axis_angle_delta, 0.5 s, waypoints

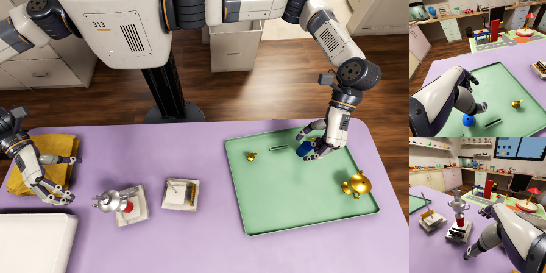R 553 -111 161, 5 61 -79, 96 19 21, 96, tips 15 -12 123, 21 106 124, 4 106 125, -13 107 122, -28 104 102. L 471 544 144, 7 -48 -87, -99 -13 -1, 33, tips 15 -14 124, 15 -79 126, 6 -44 74, -10 -40 66, -22 -39 59. Base. Camera 702 288 700, -44 -5 -89, 0 100 -6

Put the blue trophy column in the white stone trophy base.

right position: 0.0 0.0 0.0; index: 0.0 0.0 0.0
left position: -4.4 7.5 -5.6; rotation: -0.90 -0.13 0.42 5.8; gripper: 3.3; thumb: 0.0 0.0 0.0; index: 0.0 0.0 0.0; middle: 0.0 0.0 -0.1; ring: 0.0 0.0 0.0; little: 0.0 0.0 0.0
